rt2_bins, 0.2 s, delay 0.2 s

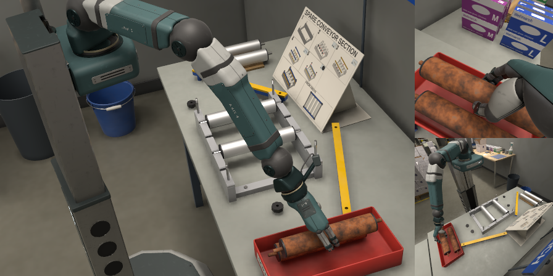R 398 -579 113, 43 14 -89, -18 -96 -24, 44, tips 15 33 122, 23 93 127, 6 92 126. Base. Camera -205 -1425 1220, 28 75 -60, 89 -44 -12

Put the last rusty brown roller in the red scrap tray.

0 128 127 129 128 127 128 178 128 128 128 128 128 128 128 128 128 128 128 128
